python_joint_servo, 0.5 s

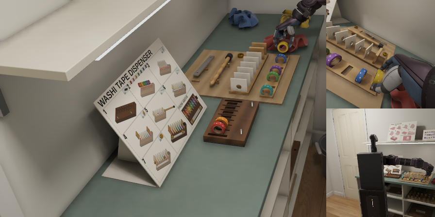R joints 93 113 -115 86 125 -37 -25, 291 -559 69, 10 30 -95, 95 -31 0, 24, tips 12 13 104, 13 62 105, 5 37 54, -8 34 48, -18 34 44. Torso joints 662. Base. Camera 488 992 785, 18 -83 -53, -98 -12 -14
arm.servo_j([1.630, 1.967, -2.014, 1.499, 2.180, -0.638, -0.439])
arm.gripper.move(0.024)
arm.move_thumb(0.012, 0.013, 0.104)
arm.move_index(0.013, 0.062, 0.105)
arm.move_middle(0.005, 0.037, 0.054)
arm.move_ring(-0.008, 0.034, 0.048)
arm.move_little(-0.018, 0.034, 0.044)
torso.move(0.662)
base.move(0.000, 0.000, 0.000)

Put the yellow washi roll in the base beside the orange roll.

arm.servo_j([1.295, 1.932, -1.700, 1.928, 1.578, -0.478, 0.348])
arm.gripper.move(0.008)
arm.move_thumb(0.013, 0.029, 0.101)
arm.move_index(0.015, 0.046, 0.102)
arm.move_little(-0.018, 0.034, 0.043)
torso.move(0.661)
